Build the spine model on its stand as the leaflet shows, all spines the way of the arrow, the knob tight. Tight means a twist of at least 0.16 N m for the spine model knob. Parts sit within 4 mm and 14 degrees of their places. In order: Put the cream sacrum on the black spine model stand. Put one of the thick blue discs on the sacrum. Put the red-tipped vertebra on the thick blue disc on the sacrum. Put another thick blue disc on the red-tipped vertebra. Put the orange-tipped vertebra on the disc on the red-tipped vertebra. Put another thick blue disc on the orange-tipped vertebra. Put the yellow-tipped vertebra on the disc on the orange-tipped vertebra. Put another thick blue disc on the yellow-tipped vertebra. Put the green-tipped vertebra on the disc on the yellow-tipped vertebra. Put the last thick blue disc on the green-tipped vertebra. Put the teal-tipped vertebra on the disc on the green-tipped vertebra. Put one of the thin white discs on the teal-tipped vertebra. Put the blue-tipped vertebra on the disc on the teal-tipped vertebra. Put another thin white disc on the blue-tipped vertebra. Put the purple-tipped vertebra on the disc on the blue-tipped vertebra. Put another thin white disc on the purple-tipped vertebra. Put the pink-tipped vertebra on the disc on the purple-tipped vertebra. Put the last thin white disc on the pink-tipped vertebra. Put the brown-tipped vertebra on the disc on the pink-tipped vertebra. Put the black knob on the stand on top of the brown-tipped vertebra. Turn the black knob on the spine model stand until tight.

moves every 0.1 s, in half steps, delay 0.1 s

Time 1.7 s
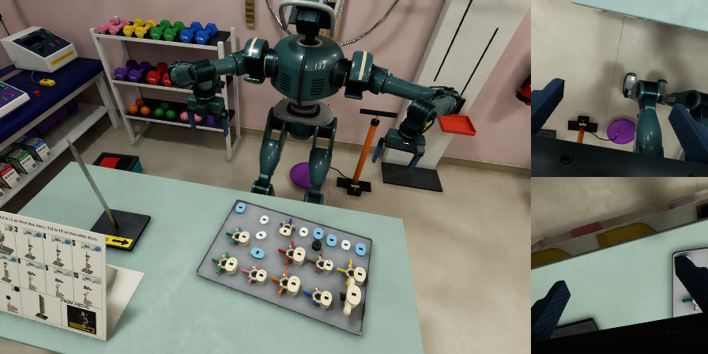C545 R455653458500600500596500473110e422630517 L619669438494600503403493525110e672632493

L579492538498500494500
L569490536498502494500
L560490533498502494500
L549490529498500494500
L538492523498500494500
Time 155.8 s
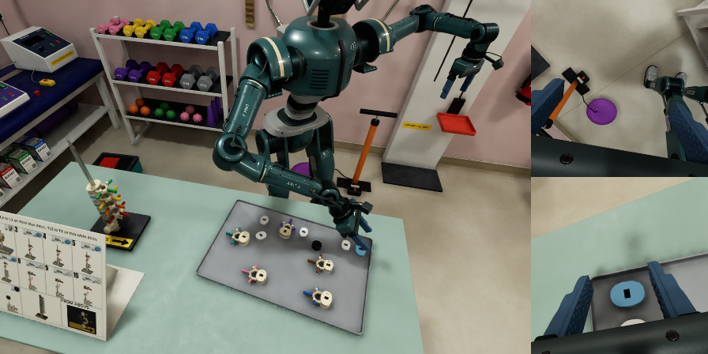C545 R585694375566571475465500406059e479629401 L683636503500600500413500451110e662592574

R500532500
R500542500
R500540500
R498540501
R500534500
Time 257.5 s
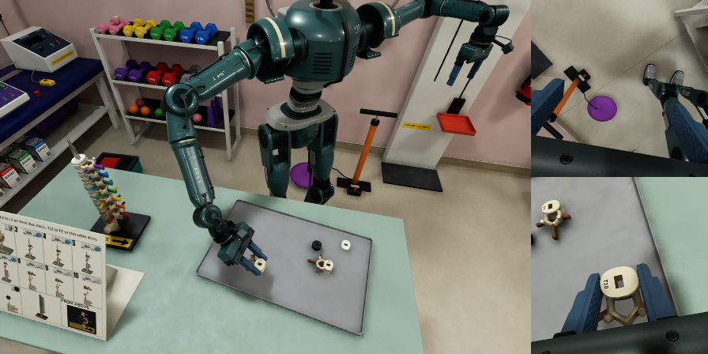C545 R500690351565570471460499409037e444599419 L683623503500600500413500451110e662578574

R430436514494536492500
R422428516493542490500
R418422517493546490500
R416420516492548492500
R416418516492548492500
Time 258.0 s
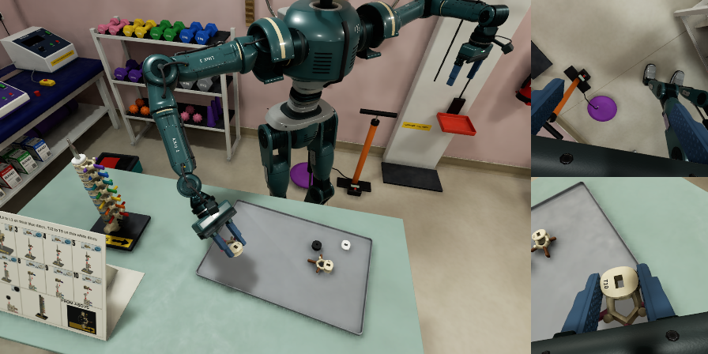C545 R481672356555563445429499429037e430586441 L683623503500600500413500451110e662578574

R417418515493550494500
R417418514494552496500
R416416512494554496500
R415418514495556498500
R417420514497556499500
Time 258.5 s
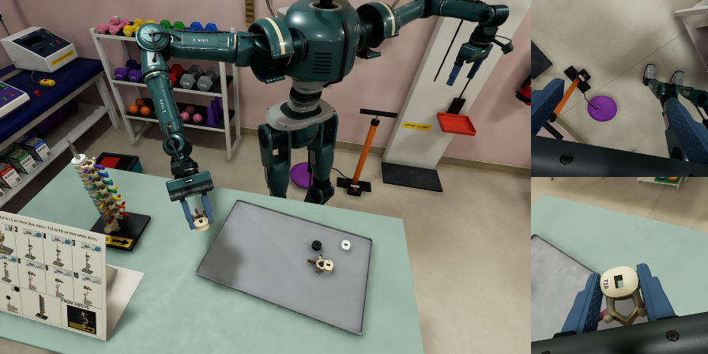C545 R458650360525557421405499470037e425578465 L683623503500600500413500451110e662578574

R419422513498558501500
R421426514500558500500
R426432516500558500500
R426436516502558499500
R427442518502558499500
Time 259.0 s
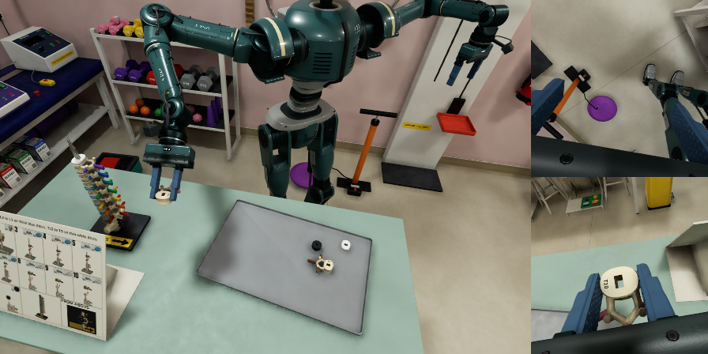C545 R438631365482556419402500522037e426569475 L683623503500600500413500451110e662578574

R428446520504558500500
R431450523506558498500
R432454524506558498500
R432460524506558498500
R433466526505556496500e500502474
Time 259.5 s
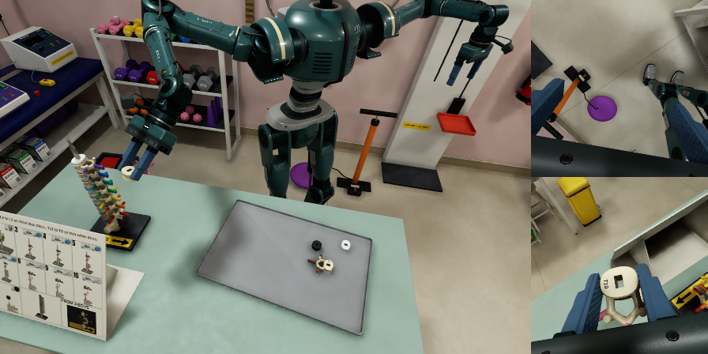C545 R419617371446560441426500568037e428565471 L683623503500600500413500451110e662578574

R433472531504556494500e500506474
R433474533504558494500e501502471
R432478535504558494500e501504467
R433482537503558492500
R434488539503556492500
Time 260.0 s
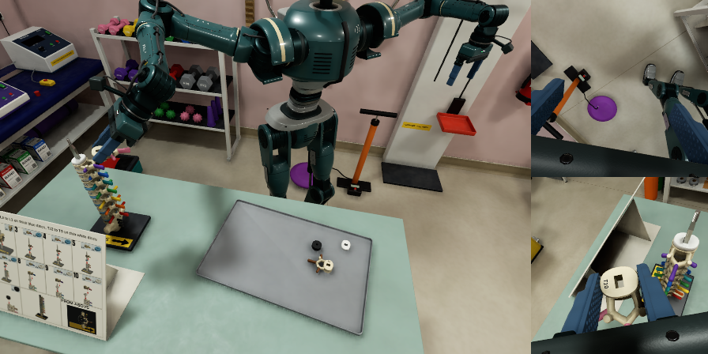C545 R402610379428565477470500595037e428566464 L684623503500600500413500451110e662578574

R436490538501554493500
R443494535502548495500
R453496528500540496500
R467498520498528496500
R479498513499518498500
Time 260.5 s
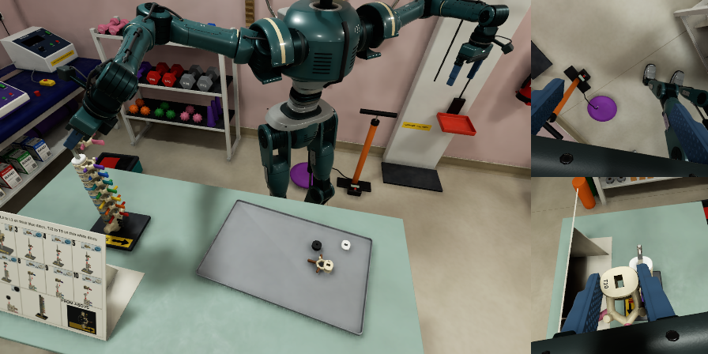C545 R387608388429570509513500599037e428567458 L683623503500600500413500451110e662578574

R489498509
hold
hold
hold
R486500508500502500500
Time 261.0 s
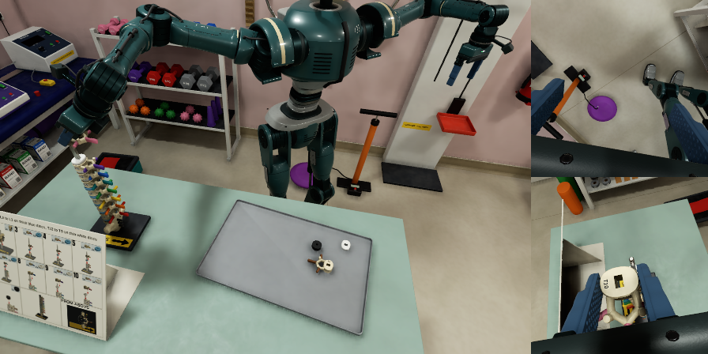C545 R385608390430570513518500598037e428567458 L683623503500600500413500451110e662578574

R473500518
R465500526
R469502524500502500500
R480508515
R492512506
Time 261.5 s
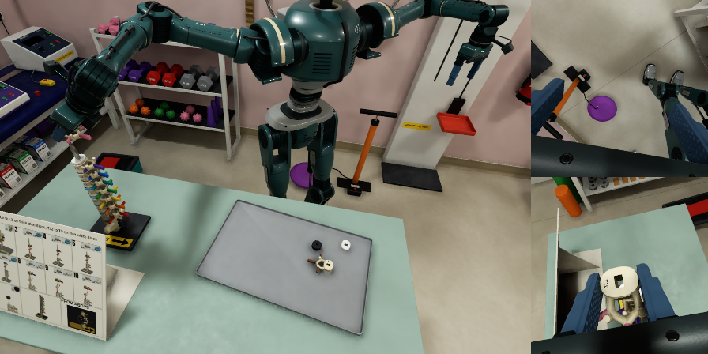C545 R379608395430570514520500598037e428566461 L683623503500600500413500451110e662578574

R498512501
R500512500
R502516499
R502520499
R500524500
